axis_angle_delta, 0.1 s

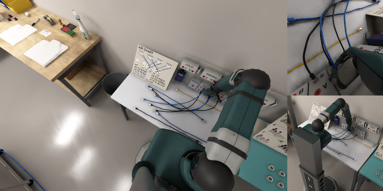R 657 -53 949, 41 -59 -70, 1 77 -64, 3, tips 17 34 106, 18 58 107, 6 45 62. Base. Camera -7 205 1846, 38 22 -90, 50 -86 0

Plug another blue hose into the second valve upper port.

position: 0.7 0.0 0.1; rotation: 0.24 -0.68 -0.69 0.4; gripper: 0.1; thumb: 0.1 0.8 -0.4; index: 0.1 -0.8 -0.4; middle: 0.0 -0.1 0.0
base: 0.0 0.0 0.0
